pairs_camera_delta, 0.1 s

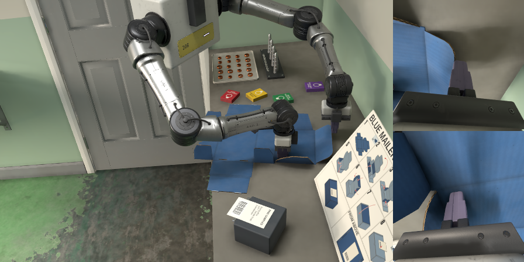R 305 81 1426, 11 80 59, 21 -60 78, 0. L 496 -12 1454, 12 80 59, 97 3 -24, 0. Base. Camera 1776, -11 -80 -59

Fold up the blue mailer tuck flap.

R: position x=+1 y=+6 z=+5 rotation rx=+0.0 ry=+0.2 rz=+0.0 | L: position x=-27 y=-13 z=-2 rotation rx=+0.1 ry=-0.2 rz=+0.6 | base forward=+0 left=+0 turn_left=+0.0
